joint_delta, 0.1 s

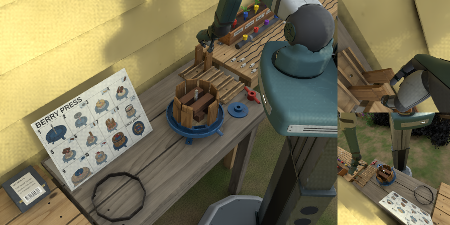R joints 71 81 79 -23 -37, 256 -599 158, -28 -30 -91, 74 -67 0, 15, tips 15 26 125, 15 68 125, 6 44 74. Torso joints 986. Base. Camera 368 760 1153, 4 -68 -73, -100 -5 -1

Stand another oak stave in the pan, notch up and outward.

R503517470510491499t500500500i500500500m500500499 B500500500
